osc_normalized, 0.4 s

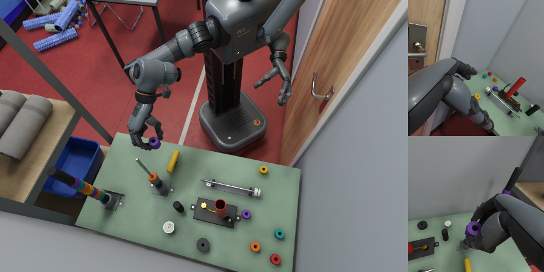R 380 -572 353, 41 8 -91, 18 -98 -1, 31, tips 17 22 123, 26 69 125, 6 69 124, -13 42 57. L 380 -99 265, 24 -83 -50, -97 -26 -3, 96, tips 17 13 122, 29 -106 124, 6 -107 125, -18 -107 121. Base. Camera 787 -549 1051, -43 16 -89, 49 87 -8

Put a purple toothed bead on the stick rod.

[0.091, -0.352, 0.196, 0.002, -0.003, -0.045, 0.67, 0.000, 0.000, 0.000, 0.000, 0.000, 0.000, 0.000, 0.000, 0.000, 0.000, 0.000, 0.000, 0.000, 0.000, 0.000, 0.000, 0.000, 0.000, -1.00, 0.000, 0.000, 0.000, 0.000, 0.000, 0.000, 0.000, 0.000, 0.000, 0.000, 0.000, 0.000, 0.000, 0.000, 0.000]
